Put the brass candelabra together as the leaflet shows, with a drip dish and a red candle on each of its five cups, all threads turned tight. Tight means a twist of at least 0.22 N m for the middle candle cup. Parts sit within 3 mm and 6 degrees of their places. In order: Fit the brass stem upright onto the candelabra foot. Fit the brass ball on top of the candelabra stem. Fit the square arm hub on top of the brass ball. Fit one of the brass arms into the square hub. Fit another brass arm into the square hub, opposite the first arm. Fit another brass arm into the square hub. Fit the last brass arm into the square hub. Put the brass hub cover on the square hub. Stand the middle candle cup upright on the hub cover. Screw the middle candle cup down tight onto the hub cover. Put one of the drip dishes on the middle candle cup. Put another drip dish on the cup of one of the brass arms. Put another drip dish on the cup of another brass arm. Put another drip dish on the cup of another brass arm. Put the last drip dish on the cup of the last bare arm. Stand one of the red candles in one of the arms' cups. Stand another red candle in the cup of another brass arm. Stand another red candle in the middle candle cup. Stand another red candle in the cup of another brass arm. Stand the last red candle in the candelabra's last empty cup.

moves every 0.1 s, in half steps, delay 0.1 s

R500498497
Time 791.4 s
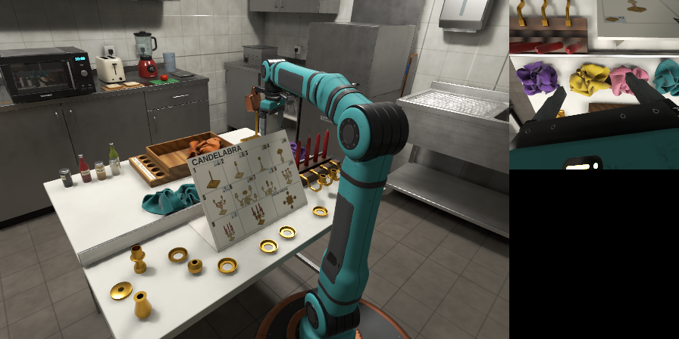C528 R519609533500600500442500418110

R500490497
R501480494501500502500
R498460484502500503500
R497438468503500505500
R493422439506502508500
R489416412508502511500
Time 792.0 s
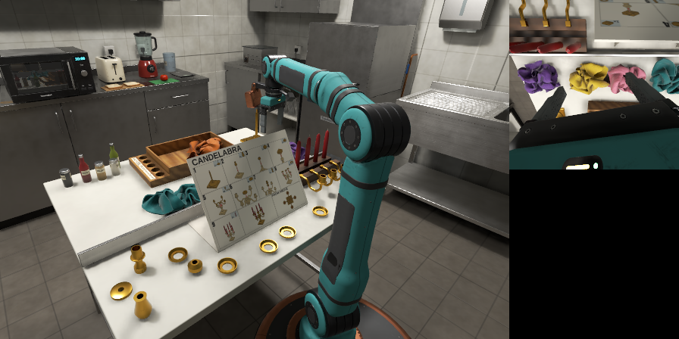C528 R519604531499600501442500418110

R486420387510502515500
R484428373513502518460
R484436366514504519460
R483444363515504521460
R482450363517504522472
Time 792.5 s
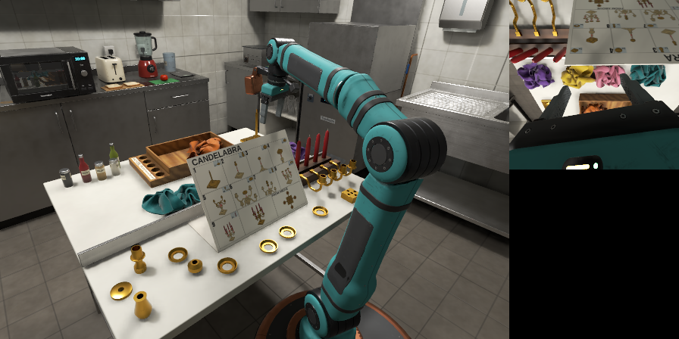C528 R516588509488599509441500419081

R481454361517504525500
R481458360517504525500
R483460357517504525500
R484462363516502523500
R486464371515502521500
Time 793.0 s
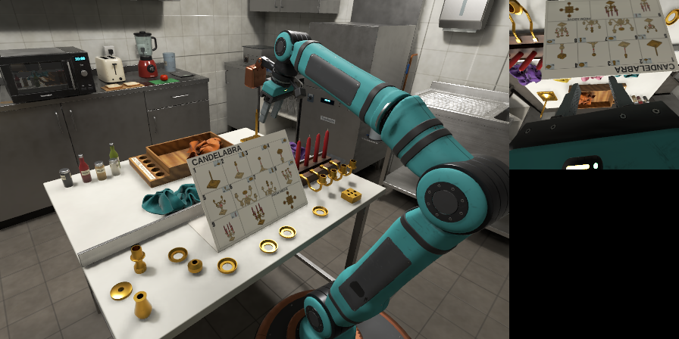C528 R512579479473594522438501421053

R487468383514502520500
R488472400511502517500
R490478416509502513500
R491480426508502512500
R490482431506500510500
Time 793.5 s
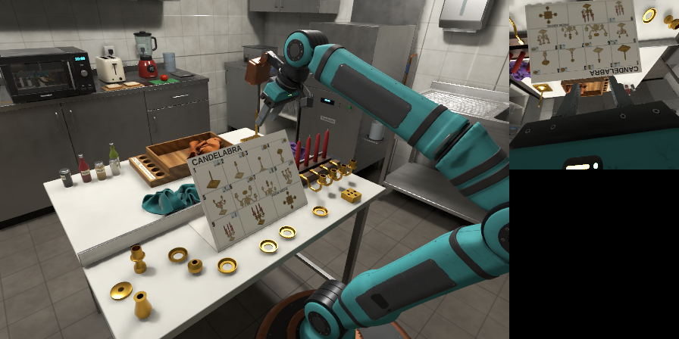C528 R509572455462587532437501423053

R491482436505500509500
R492484443504500507500
R493486447504500507500
R491486449504500507500
R491486449503500506500
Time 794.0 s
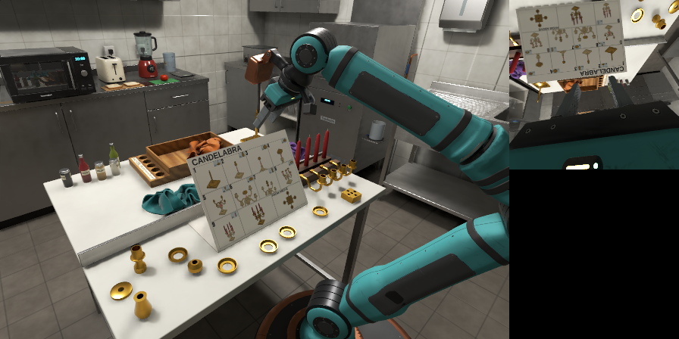C528 R508569442457583537436501423053

R492486450503500506500
R492488450
R492488450503500503500
R491488452503500503500
R492488456
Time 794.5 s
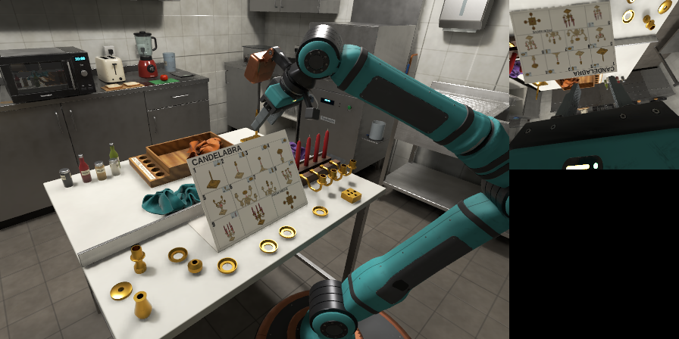C528 R507566431454580539435500424053

R494490462500500503500
R494494473
R496496484500500500500
hold
hold
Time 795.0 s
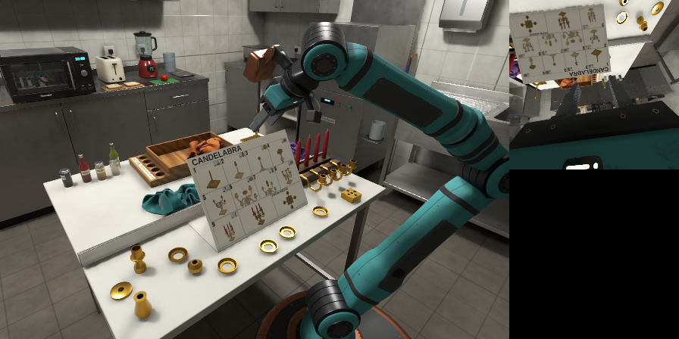C528 R506564425453579540435500424053

hold
hold
hold
R497500497
R496500496
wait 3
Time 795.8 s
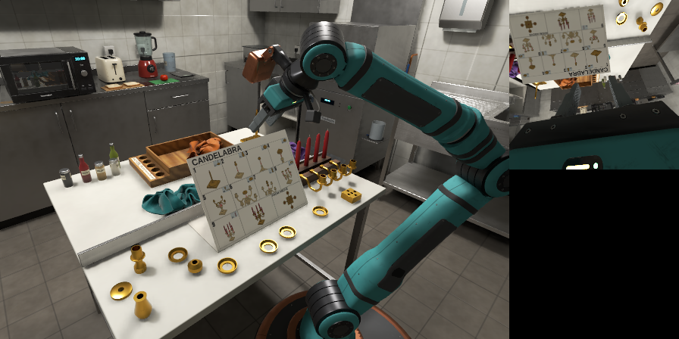C528 R505564424453579540435500424053

E500501
E504516
E510542
E515565
E516571
E512553
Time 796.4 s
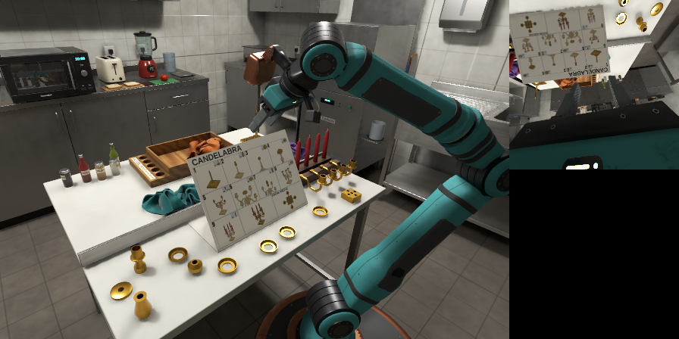C528 R505564424453579540435500424053

hold
hold
hold
hold
hold
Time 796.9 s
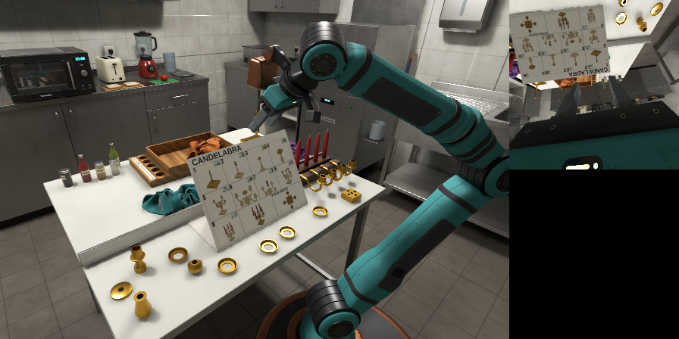C528 R505564424453579540435500424053

hold
R491506492499500498500
R480514486497500497500
R460528474495500494500
R442544463492498491500
R420560450487498485500
R406572438483498480500
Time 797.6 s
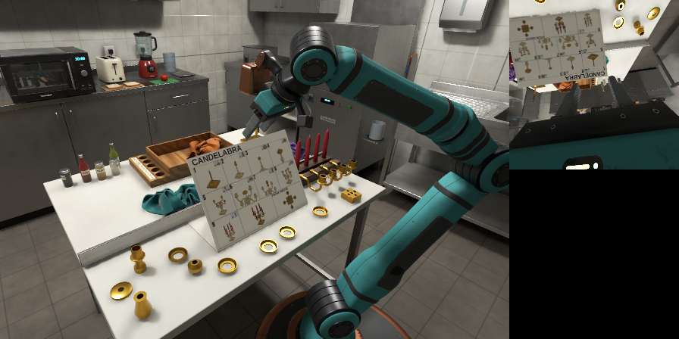C528 R500568421455581538435500424053

R398580432478498474500
R396582428476496471500
R397582427473496468500
R399582428471496465500
R399582427470496463500
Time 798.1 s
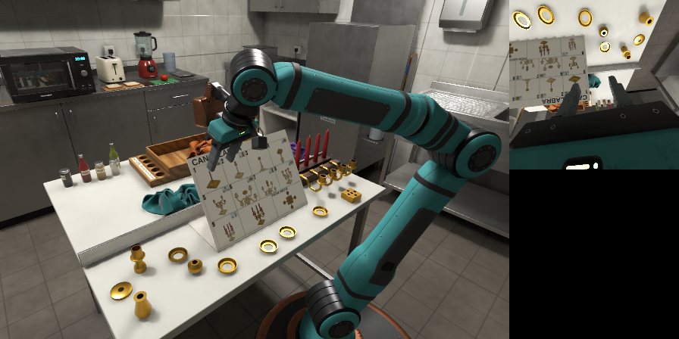C528 R479585407471593524437500422053

R400582427469496461500
R401582428469496461500
R404584430469496461500
R408586430469496461500
R411588430471496462500
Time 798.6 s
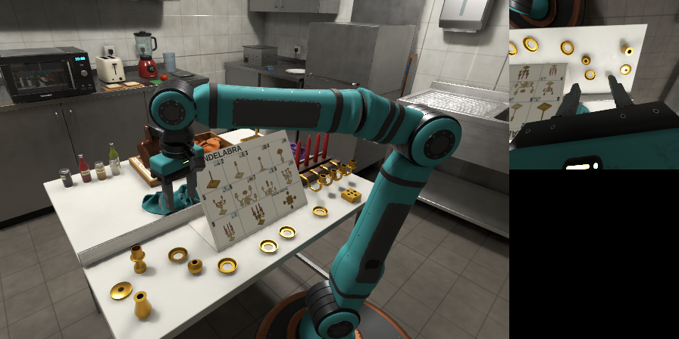C528 R458603392498600502439501421053

R414592432472496463500
R418596437473498468500
R426604443476498471500
R435610448478498474500
R453608460484498477500
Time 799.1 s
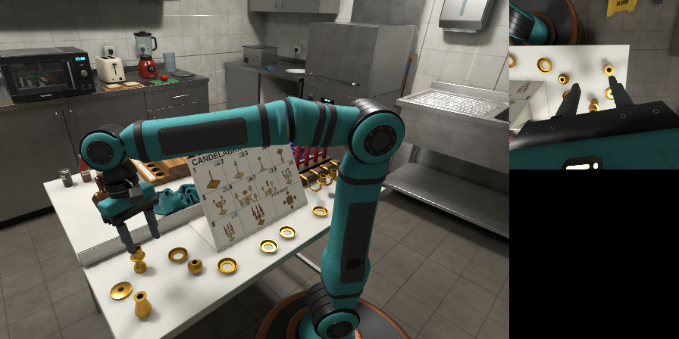C528 R439623378524595483441501419053

R469598471488498484500
R487574482491500491500
R499550491495500496500
R505526497
hold
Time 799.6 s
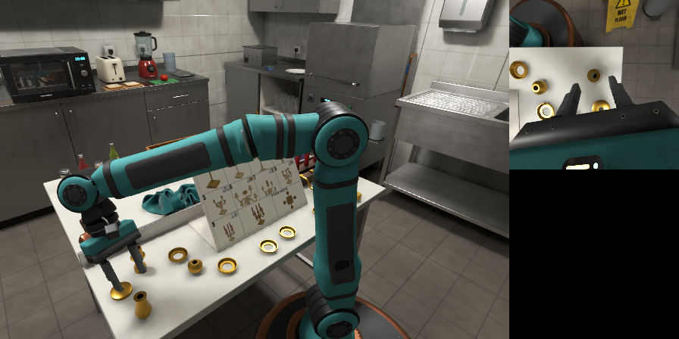C528 R433643371536590475442500418053

hold
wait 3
R504496502
R505494504
hold
hold
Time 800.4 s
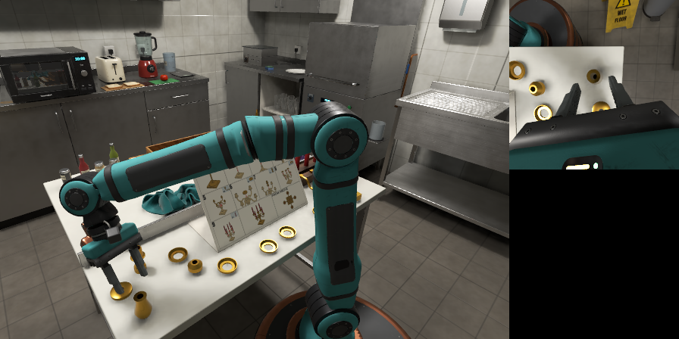C528 R433644372536590475442500418053

hold
R504500499
R506506498
R509514496
R514526492
R519536489
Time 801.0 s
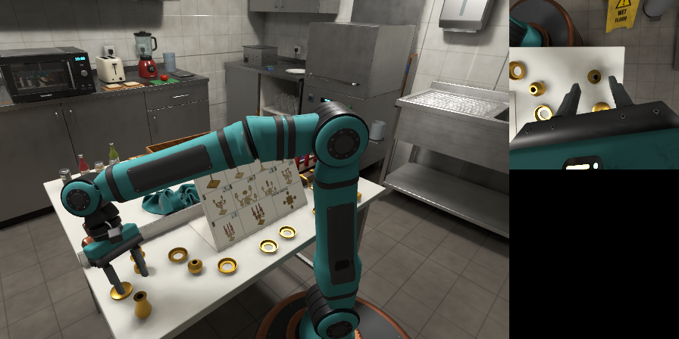C528 R434645371536590475442500418053

R519540489
R519538489
R515532490
R511524492
R509514496
